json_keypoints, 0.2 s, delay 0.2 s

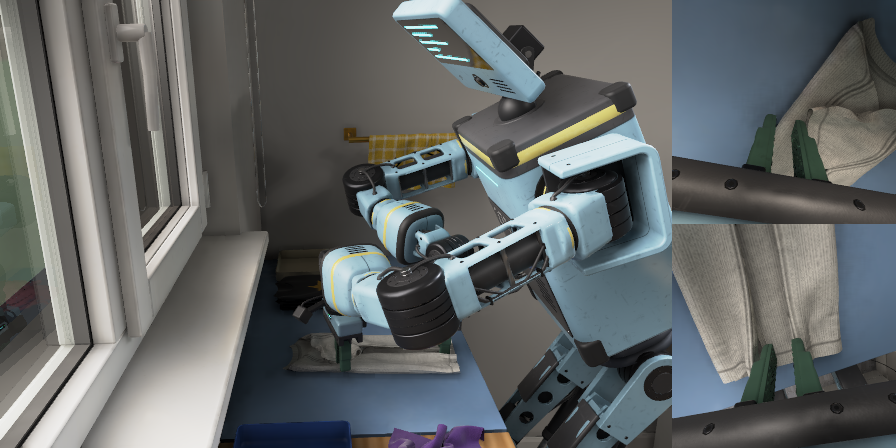R 243 29 788, 1 -12 -99, -8 -99 12, 18. L 453 81 790, 0 -10 -100, 26 -96 9, 18. Base. Camera 474 1174 1416, -1 -95 -30, -100 2 -3
{"right": {"points": [242.6, 43.3, 906.9, 244.9, 47.6, 785.5, 241.9, 10.2, 790.1]}, "left": {"points": [453.1, 92.3, 909.7, 458.0, 62.5, 792.0, 448.3, 99.2, 788.5]}, "base": [0.0, 0.0, 0.000]}

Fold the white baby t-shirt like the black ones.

{"right": {"points": [242.3, 33.2, 923.0, 244.3, 49.3, 802.3, 242.2, 8.5, 803.8]}, "left": {"points": [449.2, 115.4, 923.3, 452.6, 84.8, 805.5, 445.4, 125.2, 802.0]}}
